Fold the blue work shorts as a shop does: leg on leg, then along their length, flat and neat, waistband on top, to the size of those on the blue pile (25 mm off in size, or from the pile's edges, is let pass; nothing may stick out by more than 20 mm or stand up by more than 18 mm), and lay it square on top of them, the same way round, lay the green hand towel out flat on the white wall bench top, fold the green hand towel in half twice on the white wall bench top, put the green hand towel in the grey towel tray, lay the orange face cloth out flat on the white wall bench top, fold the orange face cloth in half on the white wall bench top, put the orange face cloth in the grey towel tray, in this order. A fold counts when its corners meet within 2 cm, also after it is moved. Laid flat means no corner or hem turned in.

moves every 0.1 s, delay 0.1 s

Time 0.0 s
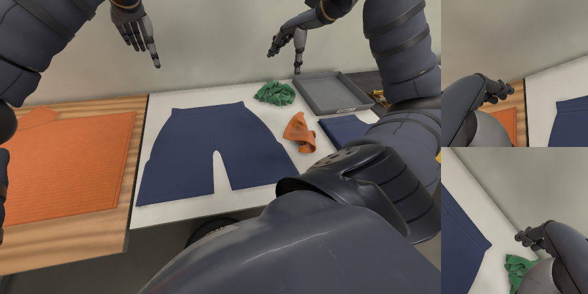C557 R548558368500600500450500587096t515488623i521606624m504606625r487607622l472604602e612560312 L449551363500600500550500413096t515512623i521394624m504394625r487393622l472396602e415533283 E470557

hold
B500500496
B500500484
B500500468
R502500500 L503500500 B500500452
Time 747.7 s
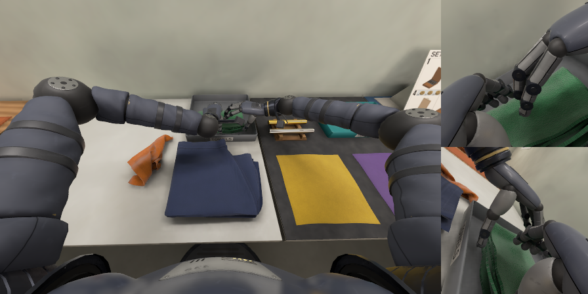C551 R516612373448585511417447517090t515495625i521599626m504599625r487599622l473599605e601555305 L498609376514590541504540409089t515505624i521401626m504401626r487400622l473402606e420543314 E500552

R500500503 L488483500499503503500
L487484500
R500500501 L486485500499502502500
R500500501 L485486499499503503500
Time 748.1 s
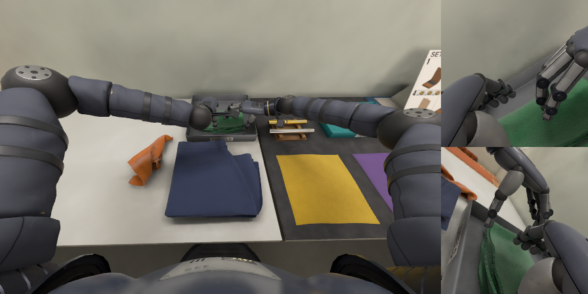C551 R516612374448585511417447517090t515495625i521599626m504599625r487599622l473599605e600556305 L493602376513591539500539408089t515505624i521401626m504401626r487400622l473402606e414536312 E500552

L484488499500503503500
R500501500 L483490499500503504500e486488491
R500502500 L482491499499503504500e488487491
R501502500 L482491499499503503500
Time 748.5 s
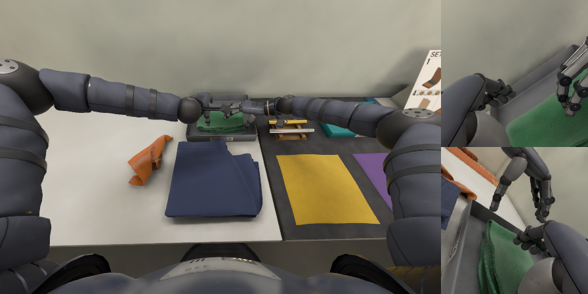C551 R517612374448585511417447517090t515494625i521599626m504599625r487599622l473599605e600556305 L485597376510592538494539408089t515505624i521401626m504401626r487400622l473402606e408531308 E500552

R501502500 L481493499500502503500
R500503500 L480493499500502503500
R500504500 L481494499500503503500
R500503500 L482495499500503503500
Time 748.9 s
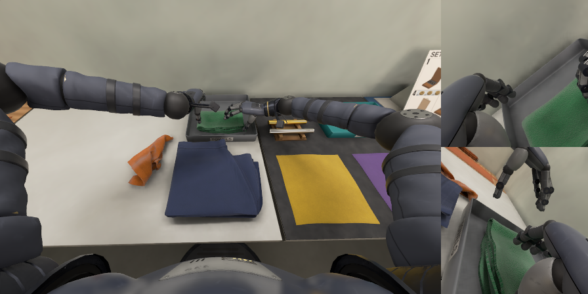C551 R517613374448585511417447517090t515494625i521599626m504599625r487599622l473599605e600557306 L477594375507593537489538408089t515505624i521401626m504401626r487400622l473402606e401529303 E500552

R500502500 L489497500e494494494
Rt500499499 Le500495498
hold
hold
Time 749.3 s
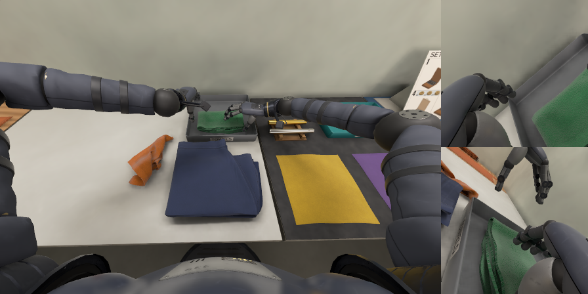C551 R517613375449585511417447517090t515495625i521599626m504599625r487599622l473599605e600557306 L473593375506593537486538408089t515505624i521401626m504401626r487400622l473402606e399527302 E500552

hold
R499501500500503500500
R499501500500506500500
R499501501500507500500
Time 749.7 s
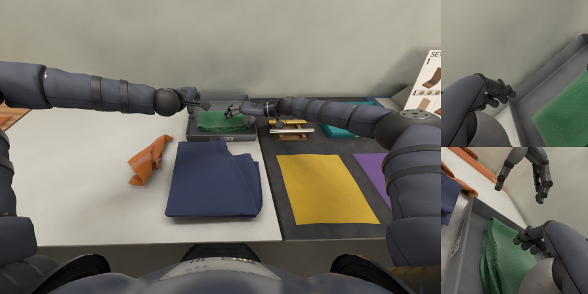C551 R517613375449585512417448520090t515494624i521599626m504599625r487599622l473599605e601556305 L473593375506593537486538408089t515505624i521401626m504401626r487400622l473402606e399527302 E500552

R498501501500507501500
R498501500500508501500
R498501500500508500500
R498501500500507500500t502501501
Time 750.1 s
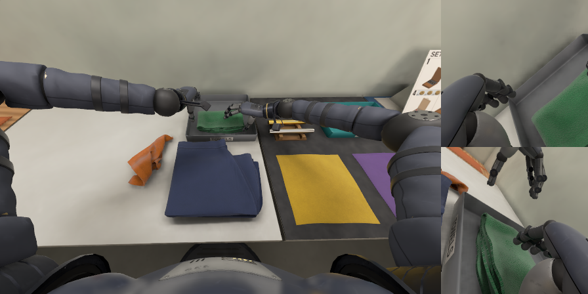C551 R516613375451585518420448529091t513493624i521599626m504599625r487599622l473599605e603556303 L473593375506593537486538408089t515505624i521401626m504401626r487400622l473402606e399527302 E500552

R498501500500507501500t503502501
R498501501500508501500t504502501
R497501500500508501500
R497501500500507501500t505503501
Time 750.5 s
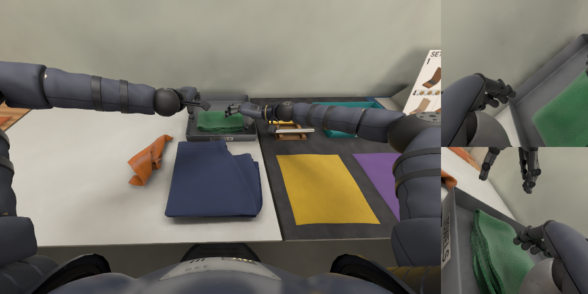C551 R516613376453585523423448538091t512493624i521599626m504599625r487599622l473599605e605556302 L473593375506593537486538408089t515505624i521401626m504401626r487400622l473402606e399527302 E500552

R497501500500507501500t505502501
R497501501500507500500t506503501
R497501501500507500500t505502501
R498501500500505501500t505502501
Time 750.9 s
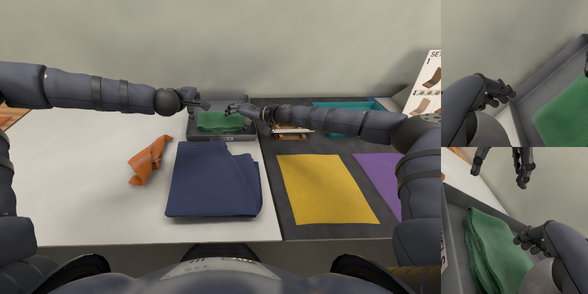C551 R515613377456586528427448545090t515494624i521599626m504599625r487599622l473599605e606555301 L473593375506593537486538408089t515505624i521401626m504401626r487400622l473402606e399527302 E500552

hold
hold
hold
R499498498500500500500
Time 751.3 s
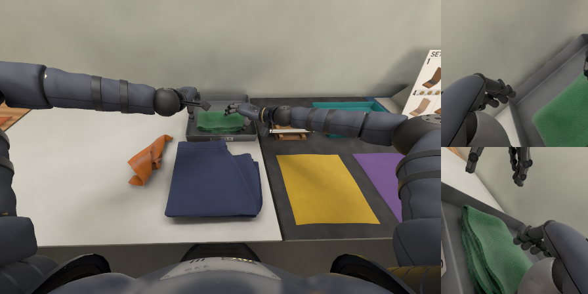C551 R515613377457585529429448547089t516495625i521599626m504599625r487599622l473599605e606556301 L473593375506593537486538408089t515505624i521401626m504401626r487400622l473402606e399527301 E500552

R499496495t503500500
R500497493500499499500
R501498491499497498500t498499499
R501498491499495498500t497499499
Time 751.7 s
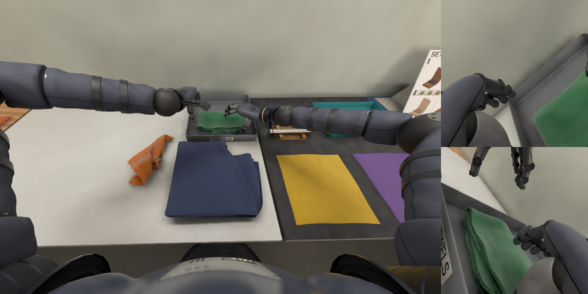C551 R515612374458586528427449546089t518496625i521599626m504599625r487599622l473599605e607553301 L473593375506593537486538408089t515505624i521401626m504401626r487400622l473402606e399527301 E500552

R501499491499494498500t497499499
R502497492499492498500t498499500
R503493494499491498500
R504491497498490498500
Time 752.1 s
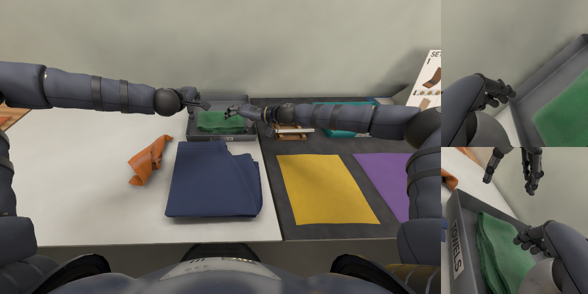C551 R516611370457588522421452538090t515494624i521599626m504599625r487599622l473599605e607549301 L473593375506593537486538408089t515505624i521401626m504401626r487400622l473402606e399527301 E500552

R503490499498490498500
R503490501499490498500
R505491502499491497500
R505491502499492497500
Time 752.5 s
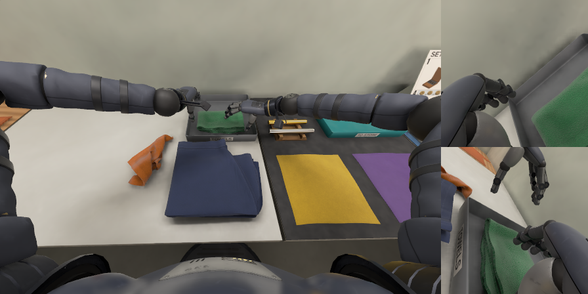C551 R518607370458590514415456527090t515494625i521599626m504599625r487599622l473599605e604544302 L473593375506593537486538408089t515505624i521401626m504401626r487400622l473402606e399527301 E500552

R505491502499492498500
R506491503500493498500
R506492503500494498500
R506492503499494498500
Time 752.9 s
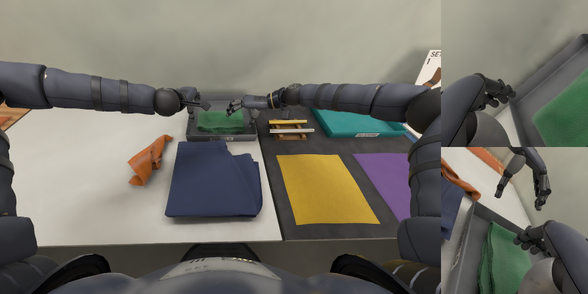C551 R520603371460591509411459518090t515494625i521599626m504599625r487599622l473599605e602541304 L473593375506593537486538408089t515505624i521401626m504401626r487400622l473402606e399527301 E500552

R506492502499495499500
R503495501500497499500
hold
R500500500
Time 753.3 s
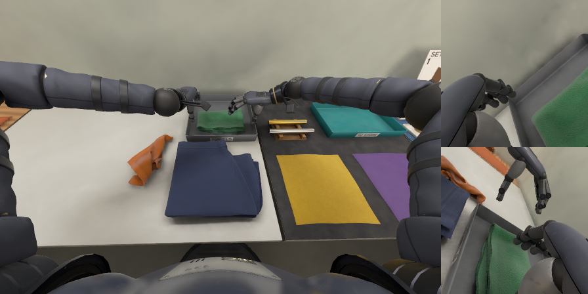C551 R522601371461592507409460514090t515494625i521599626m504599625r487599622l473599605e601540305 L473593375506593537486538408089t515505624i521401626m504401626r487400622l473402606e399527301 E500552

hold
R501498499t500502500i500498500m500498500r500498500l500499500
R507490495500504501500t500506501i500497500
R515481489500508501500t500502500m500497500r500497500l499499501
R521478485500509500500t500506501i500497500
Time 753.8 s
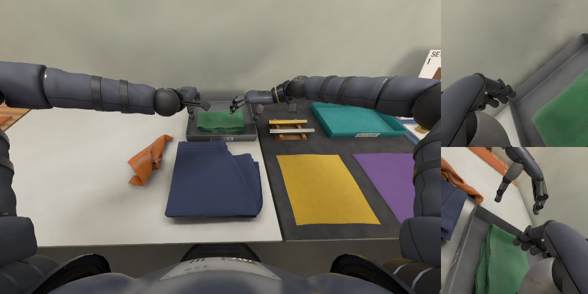C552 R525597369460591509411459519084t515498625i521596626m504597625r487598622l473595607e605536300 L473593375506593537486537408089t515505624i521401626m504401626r487400622l473402606e399527301 E500552

R523481483500508500500t500515501i500493501m500495500r500497500l499501500
R524485483500507500500t500501500i500499500m500499500r500498500
R525488483500507500500t500508500i500495500m500496500r500495500l500496502
R526490482500509500500t500493498i500500499m500497500r500497500l500497501
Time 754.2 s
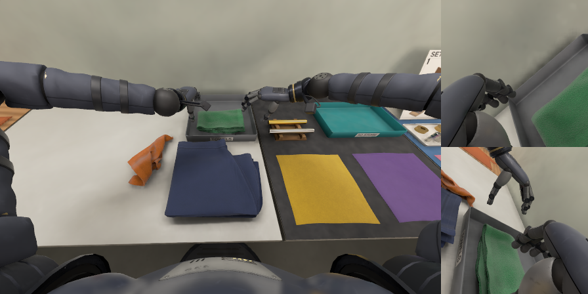C551 R536590362462591514413459529074t515504626i521592626m504594625r487594621l472595607e616531289 L473593375506593537486538408089t515505624i521401626m504401626r487400622l473402606e399527301 E500552

R527491481500511500500t500498498i500498499m500495500r500495500l500496502e526500466
R527492481500511500500t500499499i500498500m500496500r500496500e527506463
R527493481500511501500t500504500i500497500m500498500r500494500l500496501e523508465
R527494481500510501500t500518500i500489500m500494500r500496500e521508463
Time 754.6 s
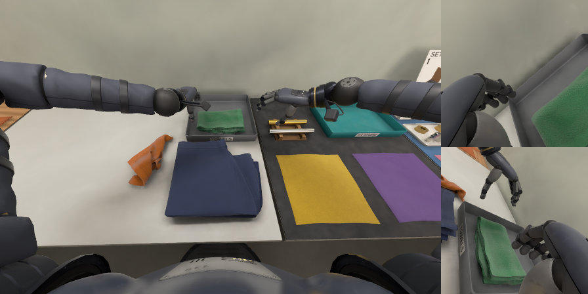C551 R547587355464591520420459543070t515504624i521589625m504589625r488589621l472591609e627532273 L473593375506593537486538408089t515505624i521401626m504401626r487400622l473402606e399527301 E500552

R527495481500509500500t500505500i500495500r500495500l500495501e519512463
R526495481500509500500t500502500i500497500m500495500r500497500l500497500e517516463
R526496481500508500500t500503500i500497500m500497500r500496500l500496500e515519463
R527497481500508500500t499500500i500498500m500497500e513525463
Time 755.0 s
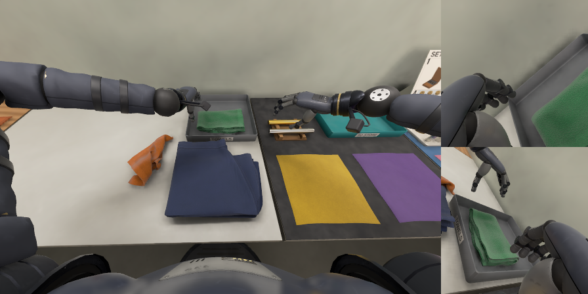C551 R559585346466591525427458553057t515512625i521583625m504584625r488584621l472585609e635539257 L473593375506593537486538408089t515505624i521401626m504401626r487400622l473402606e399527301 E500552

R527497482500508500500t500506500i500496500m500498500r500496500l500497500e510527463
R527497482499508500500t500500499i500498500m500497500
R525497483499507500500t501508499i500495500
R516498489t500499500i500499500m500498500
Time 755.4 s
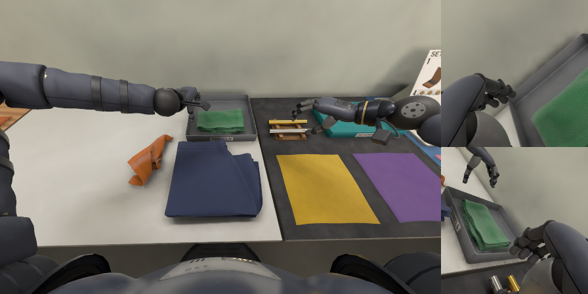C551 R570583339469591529434458562049t515516624i521579625m504581625r488580621l472582609e638550241 L473593375506593537486538408089t515505624i521401626m504401626r487400622l473402606e399527301 E500552

R506500496500501499500
Ri500502500
R499500501500500500500
L500499499
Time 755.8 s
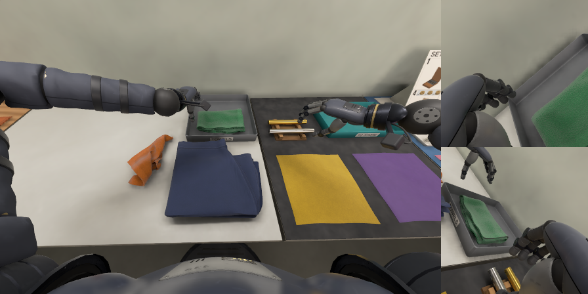C551 R572583338470591529434458563050t515515624i521579625m504580625r488580621l472582609e639552239 L473593375506593537486538408089t515505624i521401626m504401626r487400622l473402606e399527301 E500552

R500495499e500495500 L500495499e500494500
R500487499e500487500 L500487500e500486500
R499479500e500480500 L500479500e500480500
R499475500e500478501 L500475499e500477499
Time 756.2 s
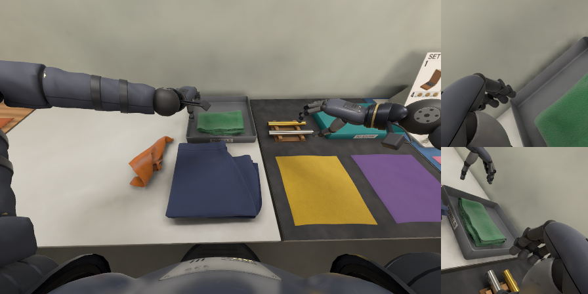C551 R572583338470591529434458562050t515515624i521579625m504580625r488580621l472582609e638552239 L473592375506593537486538408089t515505624i521401626m504401626r487400622l473402606e399527301 E500552

R500474500e500478500 L499474500e500477499
R500477500e500479500 L500477500e500478500
R500483500e500479500 L500483500e501481501
R500492500e500485500 L500492500e501488502
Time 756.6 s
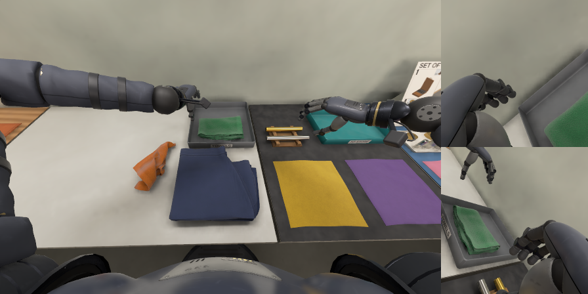C551 R572582338470591530434458562050t515515624i521579625m504580625r488580621l472582609e638552239 L473592375506593537486538408089t515505624i521401626m504401626r487400622l473402606e399526301 E500552

Le500497501
R500500500
hold
hold
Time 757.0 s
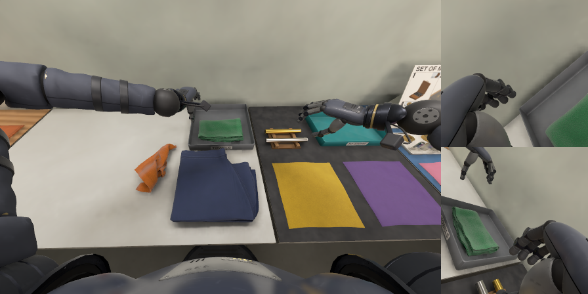C551 R572583338470591529434458563050t515515624i521579625m504580625r488580621l472582609e638552239 L473593375506593537486537408089t515505624i521401626m504401626r487400622l473402606e399527301 E500552

hold
B500500504
B500500514
B500500526
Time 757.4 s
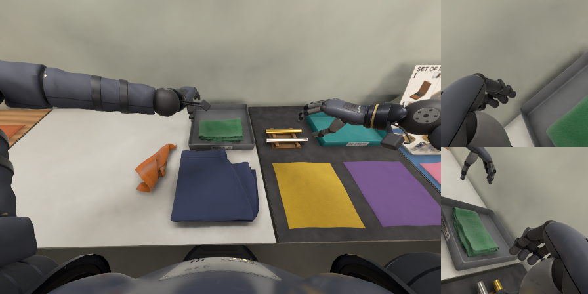C551 R572583338470591529434458562050t515515624i521579625m504580625r488580621l472582609e638552239 L473593375506593537486538408089t515505624i521401626m504401626r487400622l473402606e399527301 E500552

L498500500 B500500538
R498499501 B500500547
L498500499 B500500556
R499500500 B500500564
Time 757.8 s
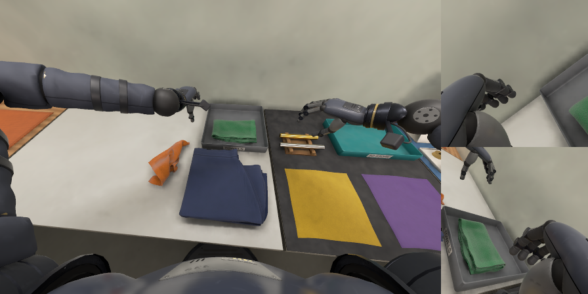C551 R572583338470591529434458562050t515515624i521579625m504580625r488580621l472582609e638552239 L473593375506593537486538408089t515505624i521401626m504401626r487400622l473402606e399527301 E500552

R499500500 B500500571
L499500500 B500500575
B500500577
B500500579
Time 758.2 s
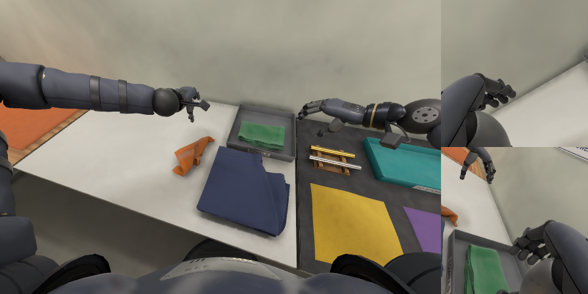C551 R572583338470591529434458562050t515515624i521579625m504580625r488580621l472582609e638551240 L473593375506593537486538408089t515505624i521401626m504401626r487400622l473402606e399527301 E500552

B500500579
L500499499 B500500577
B500500572
B500500566
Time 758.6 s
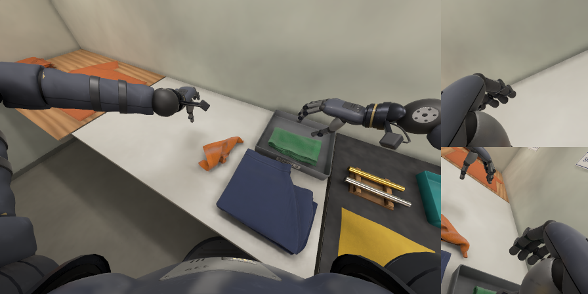C551 R572583338470591529434458563050t515515624i521579625m504580625r488580621l472582609e639551240 L473593375506593537486538408089t515505624i521401626m504401626r487400622l473402606e399527301 E500552

B500500559
B500500551
L501500500 B500500541
R501500499 B500500530
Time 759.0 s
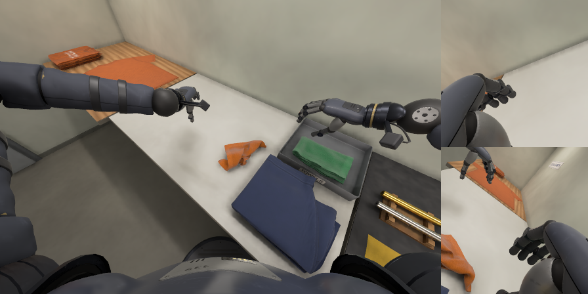C551 R572583338470591529434458563050t515515624i521579625m504580625r488580621l472582609e639551240 L473593375506593537486538408089t515505624i521401626m504401626r487400622l473402606e399527301 E500552

L502500500 B500500519
hold
R502500499 L502499500
hold
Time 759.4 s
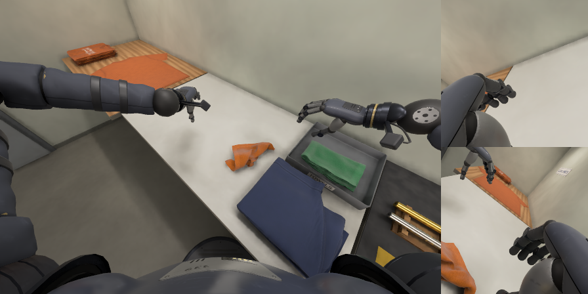C551 R572583338470591529434458562050t515515624i521579625m504580625r488580621l472582609e639552239 L473593375506593537486538408089t515505624i521401626m504401626r487400622l473402606e399527301 E500552

hold
R499499500
hold
hold
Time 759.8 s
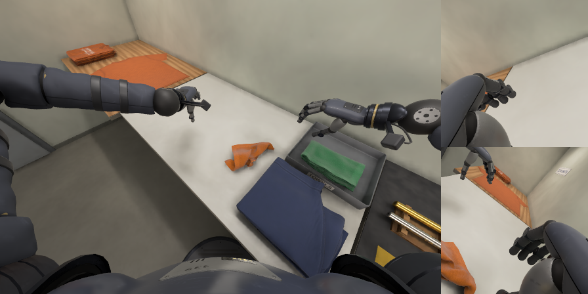C551 R572583338470591529434458563050t515515624i521579625m504580625r488580621l472582609e639552239 L473593375506593537486538408089t515505624i521401626m504401626r487400622l473402606e399527301 E500552

hold
L507503497499507501500t500497501r500502500l499500500
L513507495498514502500t500490502i500503501m500502500r500503500l500501501
L515510494498516503500t500498501i500501500m500500499r500503500
L515509494498516503500t500489501i500505501m500503500r500504500l500502501
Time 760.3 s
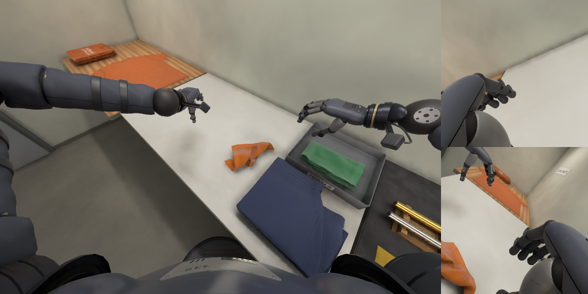C551 R572583338470591529434458562050t515515624i521579625m504580625r488580621l472582609e638552239 L477595373508594534473535410083t515500626i521402626m504402626r487403622l472403606e399528302 E500552

L516509494498516503500t500503499i500500499e505496502
L516508495499516503500t500502498i500502499m500505500r500504500l500502501e508494503
L515509495498516503500t500503498m500505500l500502501
L514509495498516502500t500499499i500503500m500505500r500504500l500503501
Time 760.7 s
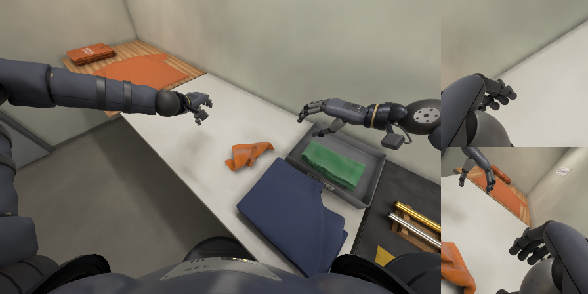C551 R572583338470591529434458562050t515515624i521579625m504580625r488580621l472582609e638552239 L484599371511595530451531419080t515500625i521405626m504406625r488407622l472405607e402526303 E500552

L514510494498517502500t500496500i500505500
L514510495498517503500t500492501m500502500r500504500l500503501
L514509495498516503500t500496500i500502500m500503500r500502500
L514509495498516503500t500496500i500501500m500501500r500503500l500503501
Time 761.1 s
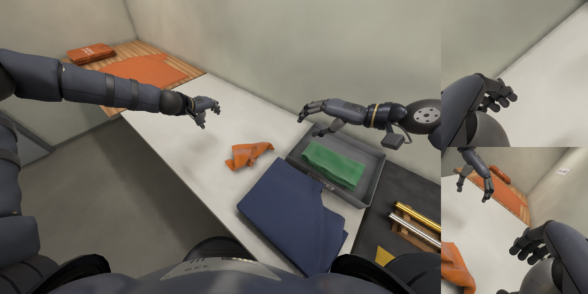C551 R572583338470591529434458562050t515515624i521579625m504580625r488580621l472582609e639552239 L490603368514596523431527433070t515495625i521410625m504410625r488411622l472408608e409522305 E500552

L513509496498516503500t500486499i500508500m500505499
L513510496498516503500t500497500i500504500m500505500r500504500l500504501
L513510496498516502500i500504500
L513510496498516502500t500499500i500502500r500503500l500503500e525499507
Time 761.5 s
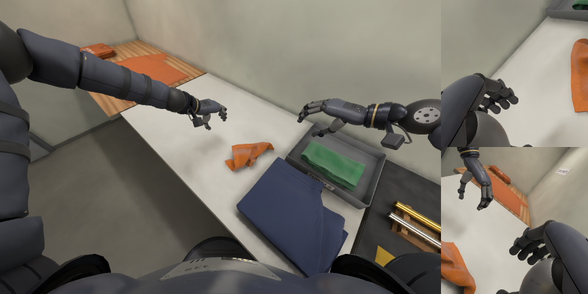C551 R572583338470591529434458562050t515515624i521579625m504580625r488580621l472582609e638552239 L496607366515597517416521451057t515487624i521415626m504415625r488414622l472412609e422516308 E500552

L514513495498516503500t500502500m500501500e521506508
L516517493498516504500t500499500i500502500m500502500r500502500l500501500e520512510
L519519492498516503500t500501500e520517511
L520519493498516503500m499500500r500502500l500502500e518521511
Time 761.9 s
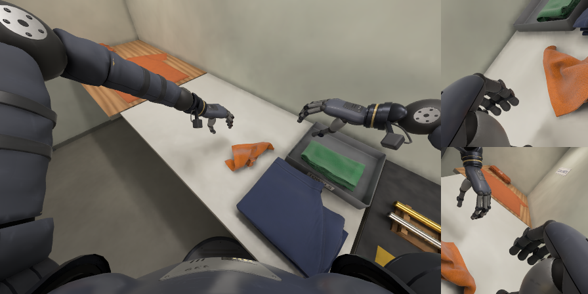C551 R572583338470591529434458562050t515515624i521579625m504580625r488580621l472582609e639552239 L503614364513599511405516472057t515488625i521417626m504417625r488416622l472414609e431520312 E500552

L519520493498516503500t500495500i500503500m500501500e517523510
L518519494498516502500t500498500m500502500r500502500l500502500e517523509
L516518494498516502500t500493500i500503500e517524508
L514517495498516503500t499500500m500503500r500502500l500501500e517525507
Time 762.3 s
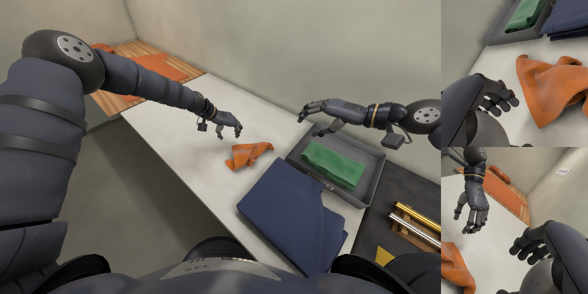C551 R572583338470591529434458562050t515515624i521579625m504580625r488580621l472582609e638552239 L511622361512599504401512496052t515486625i521419626m504418625r488418622l472417609e439530316 E500552

L511515496498516503500t500496500i500502500m500501500e515526506
L508514498498515503500t500502500i500501500m500501500l500501500e515526505
L504518499499511502500e511528505
L502521499499507501500e505526502
